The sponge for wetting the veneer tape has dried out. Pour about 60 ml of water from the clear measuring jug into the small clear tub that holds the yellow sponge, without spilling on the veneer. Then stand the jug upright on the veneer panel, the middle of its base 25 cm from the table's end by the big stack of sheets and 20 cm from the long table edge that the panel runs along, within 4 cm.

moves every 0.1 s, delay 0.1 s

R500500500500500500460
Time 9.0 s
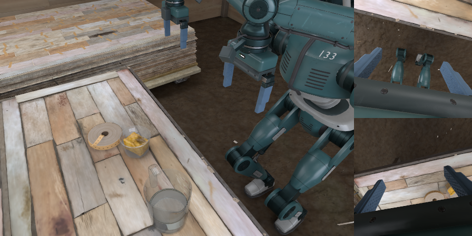C541 R498604480500600500548500412110e538565541 L540595381500600500452500588110e610553358

R500501497499502500460
R499502492498505500460
R497505482496510500466
R496508471494516500500e491502488
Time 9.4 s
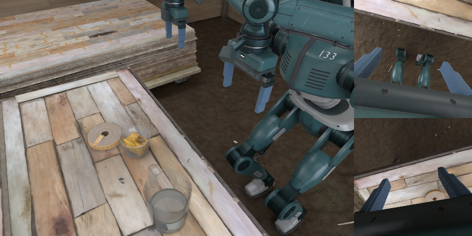C541 R497605476500600497541497409081e537565540 L540595381500600500452500588110e610553358

R494510461492521500500e488503484
R493512452489526499500e488500480
R493512448488528497500e490497477
R492511447488529496500e491497475
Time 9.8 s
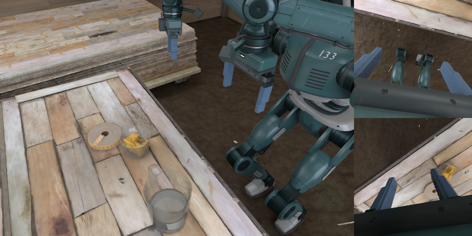C541 R495610456499598482504482402065e532565530 L540595381500600500452500588110e610553358

R492510447487529495500e491498474
R492509447487529494500e491499473
R492509447487529492500e492500472
R492508446486528491500e492501471
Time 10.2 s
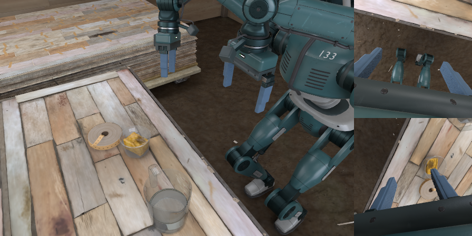C541 R492614432497594466460467415065e528564518 L540595381500600500452500588110e610553358

R492508447486527490500e493503470
R492508447486527489500
R492510447486526488500
R492511447486525487500
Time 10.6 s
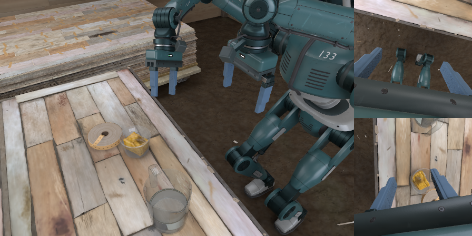C541 R488618408495586449424464446065e525567503 L540595381500600500452500588110e610553358

R492513448486525486500
R492515449486524485500
R492518450487522485500
R492521452487521484500
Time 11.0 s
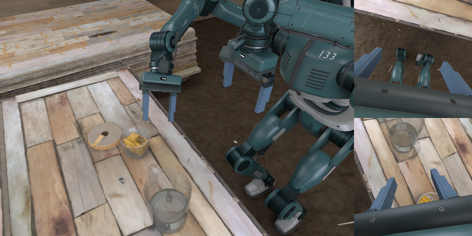C541 R485625386493576435404478483065e523574488 L540595381500600500452500588110e610553358

R493521457488518485500
R494519464490515487500
R496514473492511491500
R497509483495507495500
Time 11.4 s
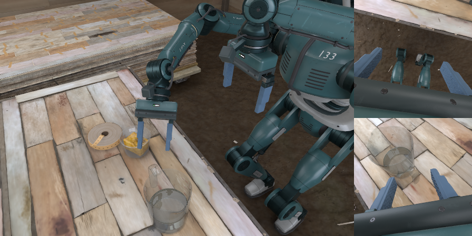C541 R483633370492567426400497508065e523585475 L540595381500600500452500588110e610553358

R498505492497503497500
hold
R500500500
hold
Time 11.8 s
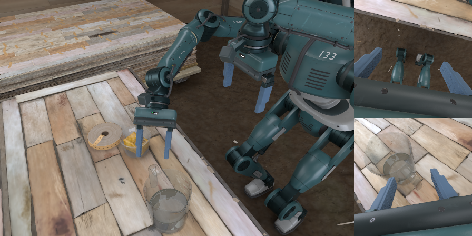C541 R483635367492566425401500511065e523587474 L540595381500600500452500588110e610553358

R500500500500500500486
R499503499
R499509497500500500468
R499519493
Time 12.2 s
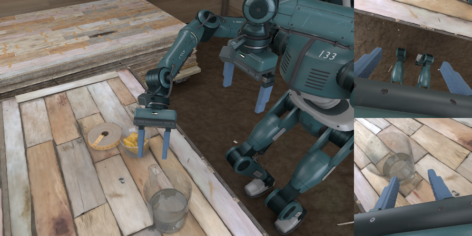C541 R483636367492566425401500511046e523588473 L540595381500600500452500588110e610553358

R499530490
R498537488
R499542488
R503540490501500500500
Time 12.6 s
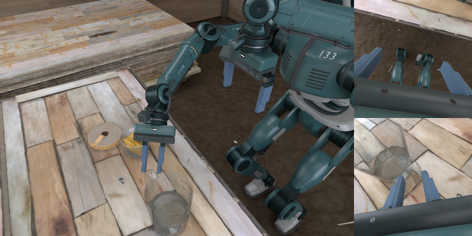C541 R482652362492566425401501511032e524600466 L540595381500600500452500588110e610553358

R504528494e503514492
R510516500e499501500
R516508503e496489508
R521504504
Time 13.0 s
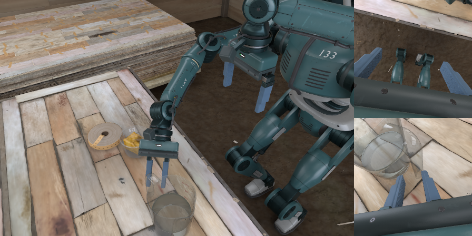C541 R486660361492566425401500511032e525602466 L540595381500600500452500588110e610553358

R520499504
R521500504
R521500502
R519499500
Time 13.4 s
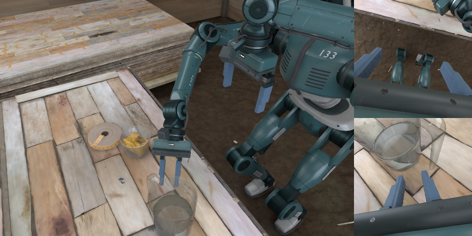C541 R496660363491566425401500511032e524594469 L540595381500600500452500588110e610553358

R515500499
R510500499
R504500500
hold
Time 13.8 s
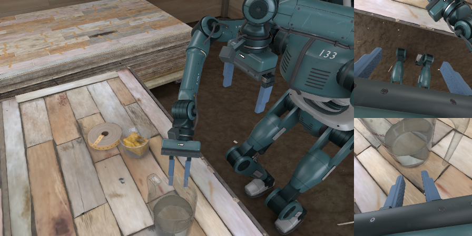C541 R500660362491566425401500511032e525590468 L540595381500600500452500588110e610553358

hold
R500500499500500500504
R499500497
R498500493
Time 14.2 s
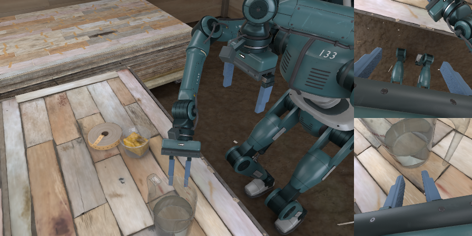C541 R500660362491566425401500511036e525591467 L540595381500600500452500588110e610553358

R498500490
R498500488500499500500
R497500488
R497500489499499500500
